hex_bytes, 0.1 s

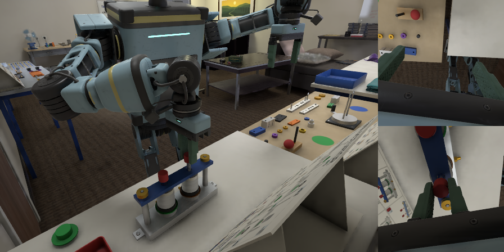R -14 312 455, 0 100 0, -65 0 76, 23. L 326 149 780, 0 100 0, -86 0 -51, 110. Base. Camera 462, -2 45 90, 100 4 0

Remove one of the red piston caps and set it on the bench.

80E81F7D6800800800FEE800800800800800800000800800800
